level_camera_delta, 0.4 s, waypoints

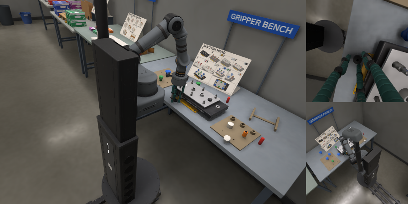R 218 730 1040, 0 100 1, -8 -1 100, 43. Base. Camera 748, 5 59 80, 100 -8 0

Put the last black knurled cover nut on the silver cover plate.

R500500500500501500491 B500500500
